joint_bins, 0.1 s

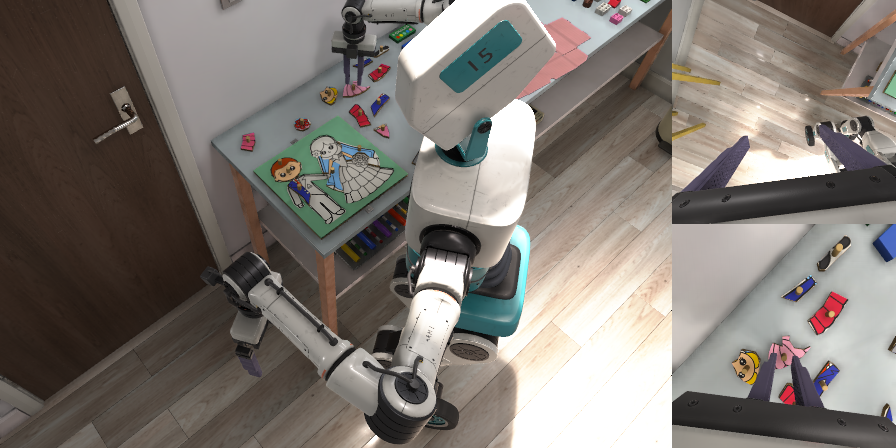R joints 83 75 -95 73 -88 78 -98, 441 -566 48, 0 0 -100, -100 -10 0, 27. L joints -3 112 16 113 116 -92 27, 349 404 267, 0 0 -100, 0 -100 0, 128. Torso joints 307. Base. Camera 84 754 1304, 17 -52 -84, -96 -28 -2

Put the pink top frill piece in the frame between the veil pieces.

127 128 128 128 128 126 128 54 128 128 128 128 128 128 128 255 128 128 128 128
